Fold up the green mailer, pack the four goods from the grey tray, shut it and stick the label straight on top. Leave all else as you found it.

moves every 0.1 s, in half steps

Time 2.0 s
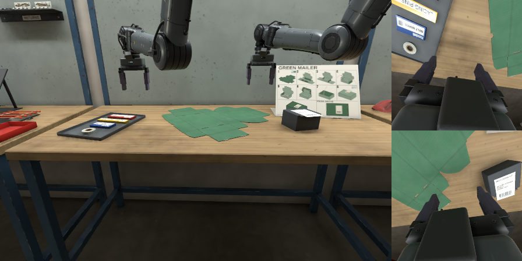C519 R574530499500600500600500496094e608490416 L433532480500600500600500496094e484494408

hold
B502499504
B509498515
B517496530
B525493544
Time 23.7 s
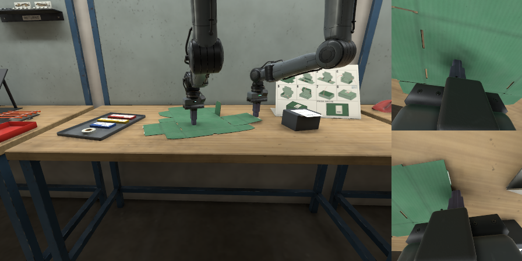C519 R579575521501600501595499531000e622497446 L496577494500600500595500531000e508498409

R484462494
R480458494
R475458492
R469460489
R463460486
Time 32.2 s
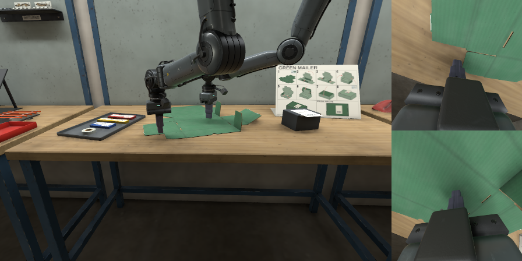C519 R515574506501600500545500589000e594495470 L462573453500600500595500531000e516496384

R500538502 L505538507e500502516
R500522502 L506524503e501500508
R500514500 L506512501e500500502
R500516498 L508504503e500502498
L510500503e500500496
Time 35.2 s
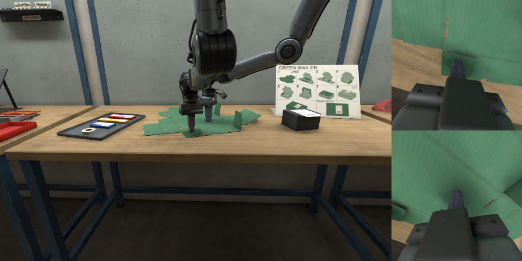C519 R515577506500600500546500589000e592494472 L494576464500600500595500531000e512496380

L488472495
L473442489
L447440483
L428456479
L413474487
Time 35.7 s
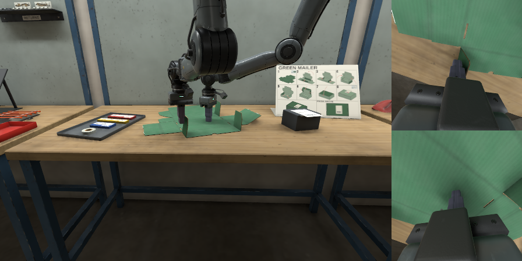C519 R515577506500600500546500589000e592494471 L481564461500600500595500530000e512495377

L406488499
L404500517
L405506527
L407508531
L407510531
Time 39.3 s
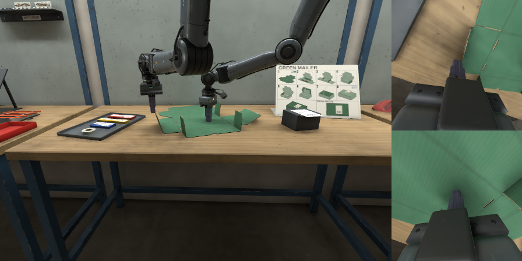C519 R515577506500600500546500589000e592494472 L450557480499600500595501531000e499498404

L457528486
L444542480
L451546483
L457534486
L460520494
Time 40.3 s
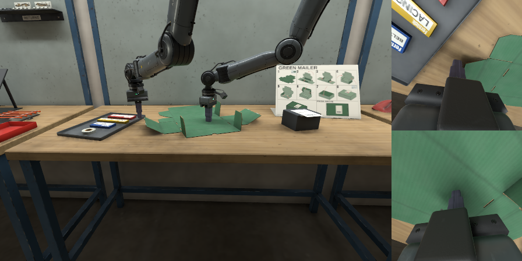C519 R515577506500600500546500589000e593494471 L429567495500600500595500531000e484491426

L546502569
L569516551
L569524535e530498521
L545518516
L516506504
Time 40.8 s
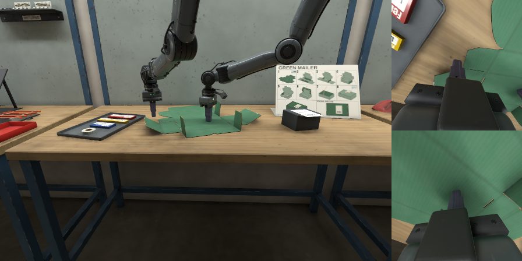C519 R515577506500600500546500589000e592494472 L444570508500600500595500531000e488489434

hold
hold
L504520502
L508540503
L508536501
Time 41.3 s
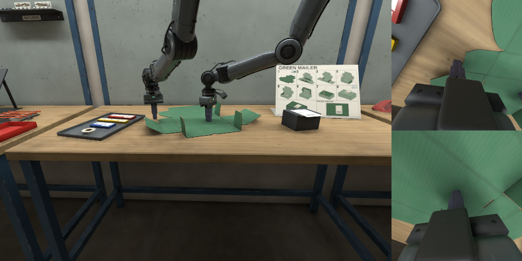C519 R515577506500600500546500589000e592494471 L445575509500600500595500530000e488488436

L504522500
L504512500
L508504503
L510500503
L508498501
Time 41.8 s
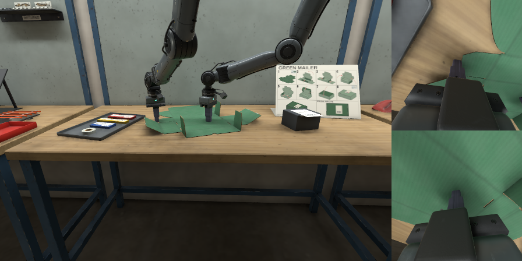C519 R515577506500600500546500589000e592494471 L447578509500600500595500531000e488487438

L506490501
L508480501
L512472501
L514466501
L518464504
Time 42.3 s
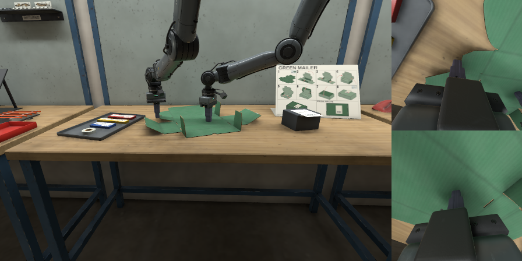C519 R515577506500600500546500589000e593494472 L448572510499600500595501531000e490489435

L522466504
L527466507
L531468507
L535472509
L537478510
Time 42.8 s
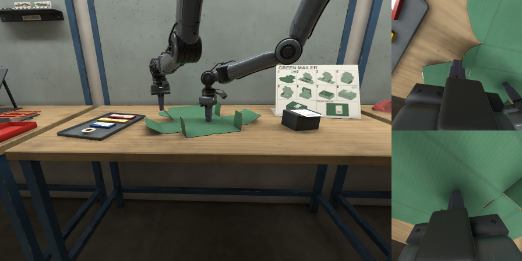C519 R515577506500600500546500589000e593494472 L454562512499600500595501531000e492491432

L539484512
L539490510
L533500509
L525512506
L527528507
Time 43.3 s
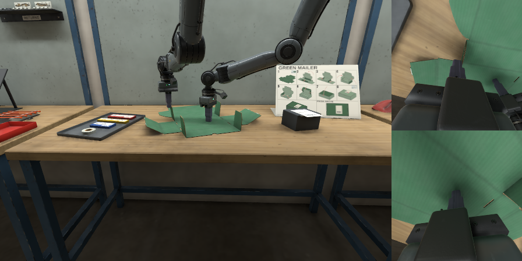C519 R515577506500600500546500589000e592494471 L463561515500600500595500531000e495491432

L533538509
L537534512
L537526512
L535530509
L531538507
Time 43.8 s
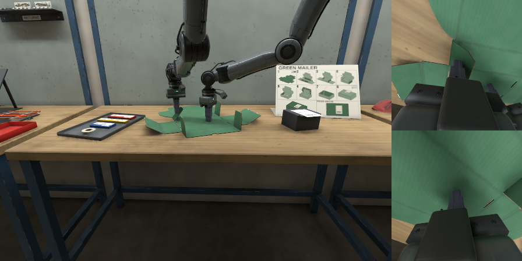C519 R515577506500600500546500589000e592494471 L473569518500600500595500530000e499490436

L522540506
L512534503
L506520501
L500502498
L490474495
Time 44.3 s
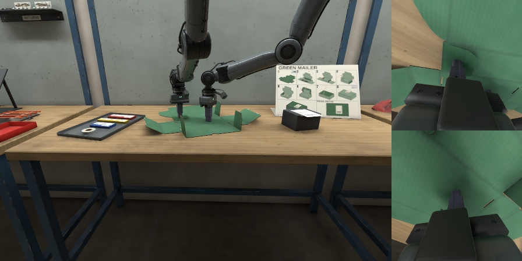C519 R515577506500600500546500589000e592494472 L476576519500600500595500531000e500488439

L477442490
L463430486
L459436486498500500511
L460444494492500497500
L465454505486500497530
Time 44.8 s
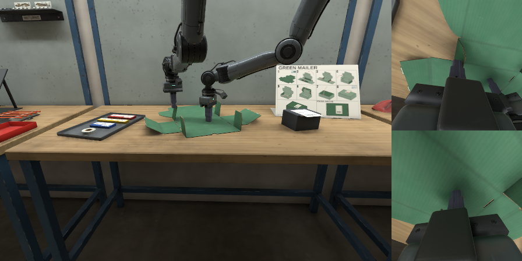C519 R515577506500600500546500589000e592494472 L468560517501600498595500531000e496490434

L478468518480500494500
L492480525477500492500
L498490518482500494500
L500496504
hold
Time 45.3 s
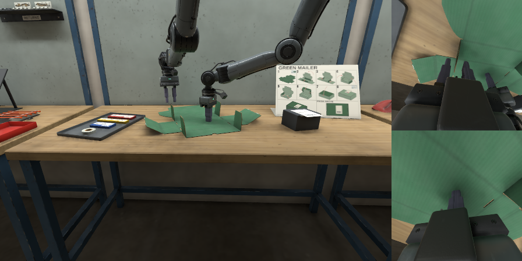C519 R515577506500600500546500589000e592494471 L465555521505598483595500531030e490482447

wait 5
L498500498
hold
hold
hold
L503528494
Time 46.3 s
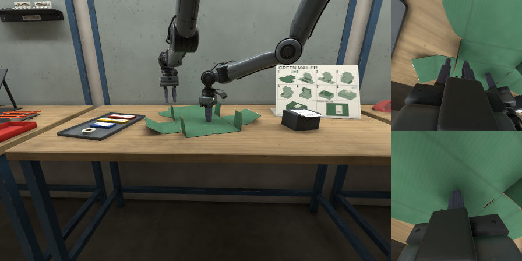C519 R515577506500600500546500589000e592494472 L465555521505598483595500530030e490482447

R502514496 L505554490500498500496
L507558491
L505550492500500500492
L507548493
R502512496 L507546493
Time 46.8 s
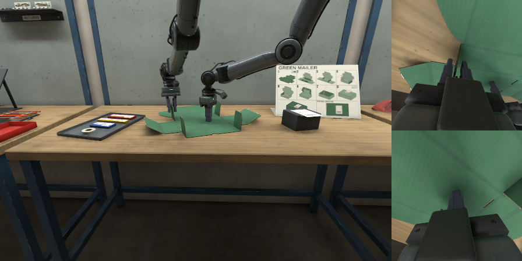C519 R515577506500600500546500589000e592494472 L466569519506598483595500531022e491480450

L502526496
hold
hold
L498502498500500500478
hold
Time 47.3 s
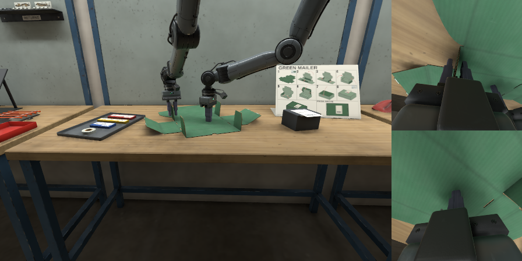C519 R515577506500600500546500589000e592494471 L467572518506598483595500531022e491479451

hold
hold
hold
hold
L500500498504500502500
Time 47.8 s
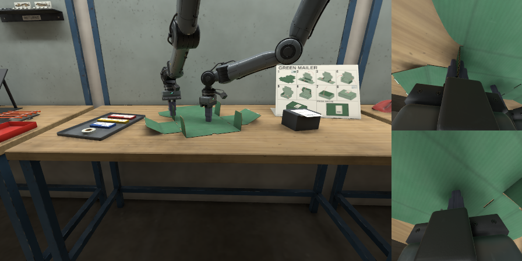C519 R514577506500600500546500589000e592494471 L467572518506598484595500531007e491479451

L500496496516500506500e527538454
L501492494529500509500
L503490490535500511500
L503490490537500512500
L503490488537500512500
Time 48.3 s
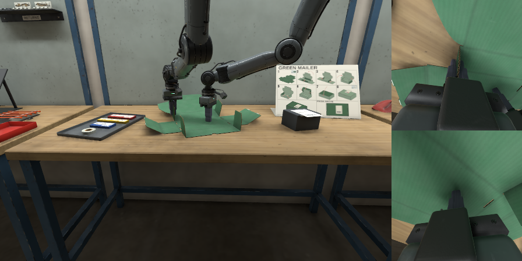C519 R514577507500600500546500589000e592494472 L468570516497599512595500531007e501492432

L503492488535500511500
L503492488535500511500
L503492488537500512500
L503494486537498514500e537510425
L503494486537498514500e525508424
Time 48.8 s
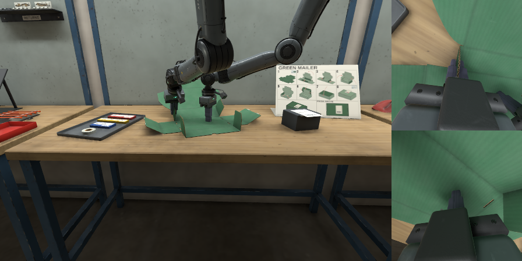C519 R514577507500600500546500589000e592494472 L468567513485589544595500531007e514497412

L504494484537500512500e530504435
L503496486537500512500
L505496486537500512500
R506506497498498500513 L505498486535500511500
R510474497494486499500 L506498484535500511500
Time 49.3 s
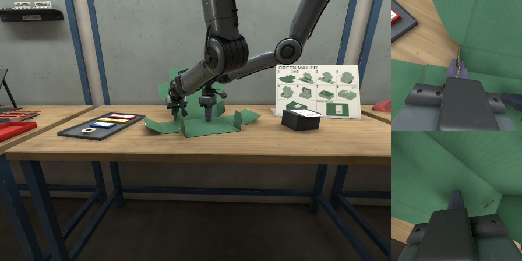C519 R515577506500600499544501590000e592494471 L469566510477567570595500531007e521497397

R516434500490472501527 L506500484537500512500
R516410504490466503500 L505504486537500512500
R516416506490468501500 L505504486535500511500
R510448503494480499500 L503502490522500506500
Re497500486
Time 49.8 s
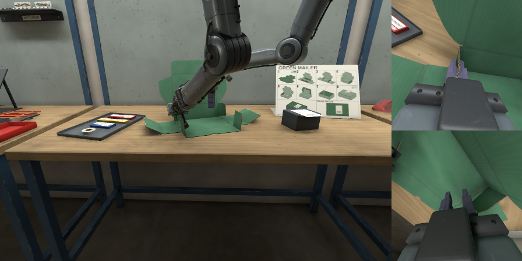C519 R518559507500600491521509597027e592495464 L470566506472544585595500531007e521496390

L502500500502500500500
R502500500e505502492
Re505502492
R506492501498496500513 L500502500
R516470506494482499500
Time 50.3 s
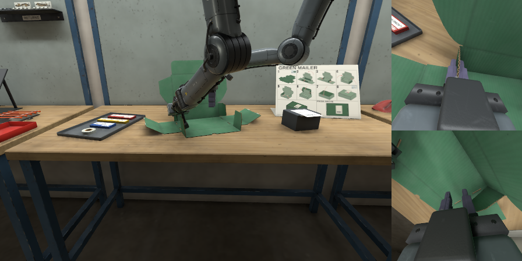C519 R519557507500599490518510598027e593495461 L471567506472544585595500531007e521496390

R522458506492476499500e496500483
R512474503494484499500e501500490
hold
R504498502500498500513
R520490506496486500500
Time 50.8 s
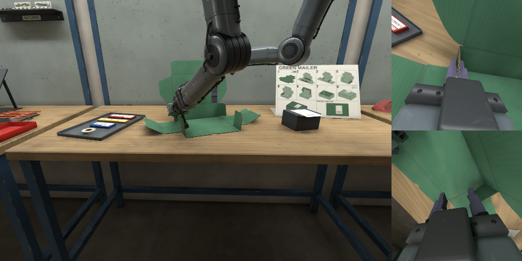C519 R522552508502599486506514599053e592495459 L471567506472544585595500531007e521496390

R533482509492472501514e503502494
R541482512490468501500
R547486513488466501513
R545486512488466501500
R541490512490468499500e503500506
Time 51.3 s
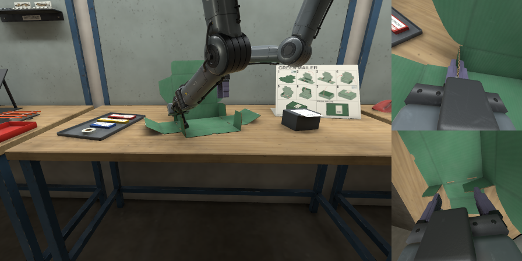C519 R534547511506597477475524594079e592496457 L471567506472544585595500531007e521496390

R525512508494480499500e511502511
R510532503
R502534500
R500524500
R500516500
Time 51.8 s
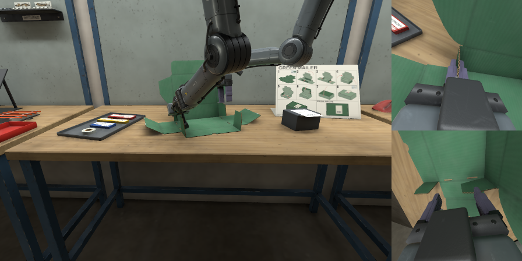C519 R536554512508597476470526592079e593496459 L471567506472544585595500531007e521496390

R500510500 L500500500502500500530
hold
hold
hold
hold
hold
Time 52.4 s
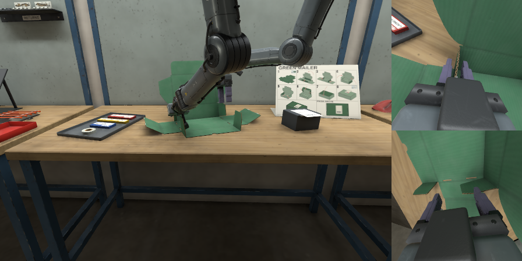C519 R536554513507597477470525592079e594496459 L471567507472544585595500531032e521496390

hold
hold
R503508494 L500496496
R503508488 L506478477496500500500
R506510480 L515458451494500499500
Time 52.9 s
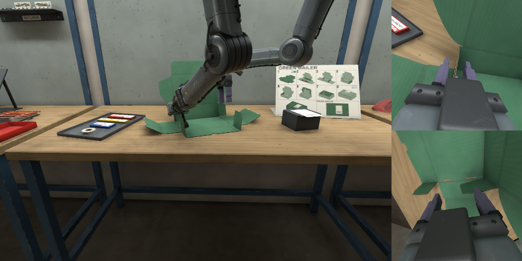C519 R536554512507597477470524592079e594496459 L471564505472544585595500531037e523496388

R508512477 L518450435494500497500
R506512478 L519450430
R506512482 L519460424
R506512482 L524476416e535464431
R506512482 L527492410e532460437
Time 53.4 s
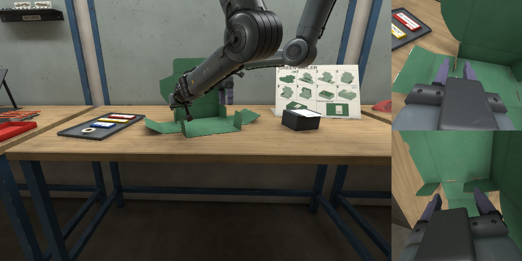C519 R537556508507597477470524592079e596497456 L477553484473547584595500531037e533487368

R505510486 L529500412e526458438
L529504412e522458440
L526504418e519460448
L517502449
L504500484
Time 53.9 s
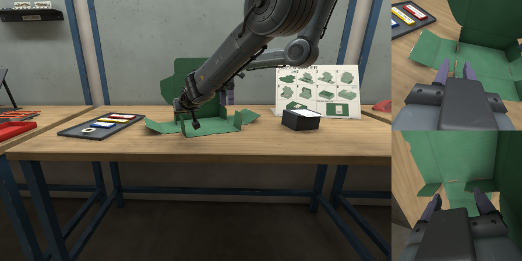C519 R538557506507597476470525592079e597497455 L484553463472547584595500531037e539477354

hold
L500502500
R502504496
hold
hold
L502500500
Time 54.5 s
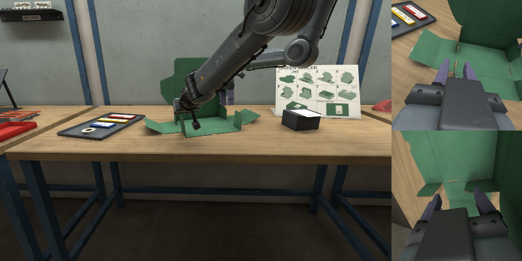C519 R538557507507597477470525592079e597497455 L483553463473547584595500531037e539477354

hold
hold
hold
R500504498 L498500500 B499500500
R496504502 L496500504 B497499500
R491504507 L491500509 B494498500
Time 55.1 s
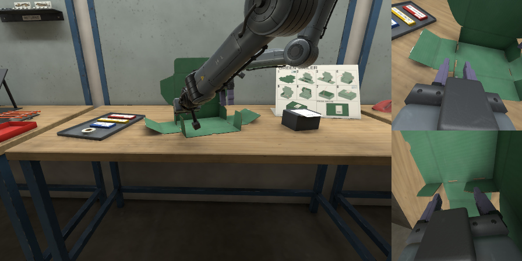C519 R538557507507597476470525592079e597497455 L484553463473547584595500531037e539477354

R489504511 L489502513 B491498500
R487504515 L485500515 B488497500
R485504515 L482500516 B487497500
R484504517 L484500519 B487496500
R485502515 L484500519 B488496499
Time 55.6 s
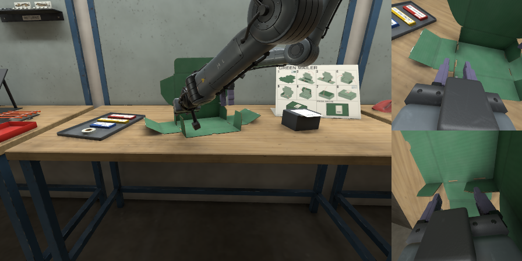C519 R538557506507597476470525592079e597496455 L484553463473547584595500531037e540481352

R487502513 L487500515 B489497499
R491504509 L489500511 B492498500
R493504505 L493500505 B494499500
R496502502 L498500504
hold
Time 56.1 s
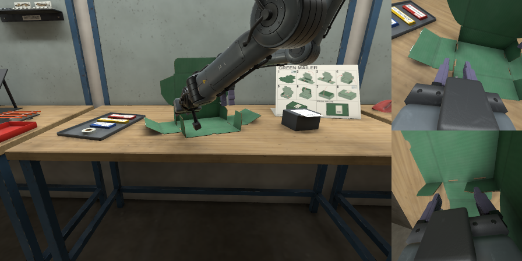C519 R538557506507597476470525592079e598495455 L484554463473547584595500531037e541483351

hold
hold
hold
R500500500500500500500
R500498500e500508498 L500498500e502506496
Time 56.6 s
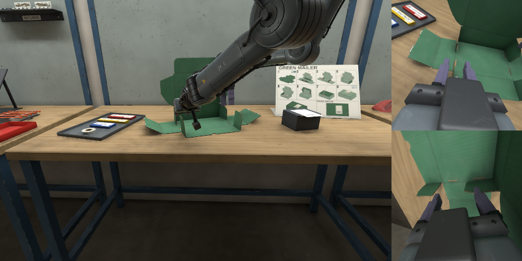C519 R538556506507597477470524592079e598495455 L484553463473547584595500531037e541483351

R500500498e498516498 Le505512494
Re498520496 L500502498e507514495
R502504496 Le504510496
hold
hold
R500502498
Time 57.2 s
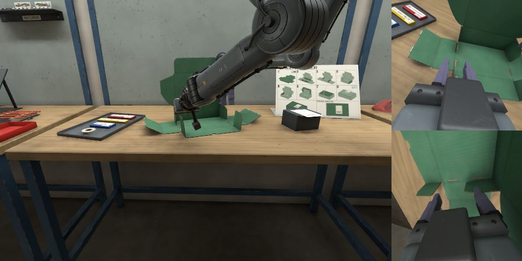C519 R538556506507597477470524592079e598498454 L484554463473547584595500531037e542485350

hold
hold
L498532502500500500497
L495564506500502500486
L499570506
L504558502
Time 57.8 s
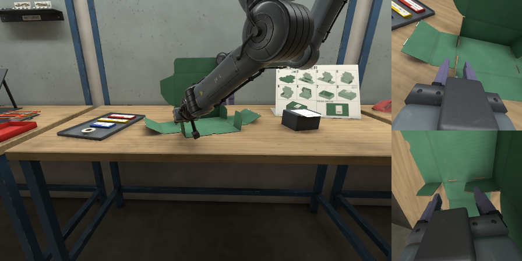C519 R538556506507597477470524592079e598498454 L483564464473547584595500530034e538489354

L504534498
L502512498
hold
L500500498500500500478
hold
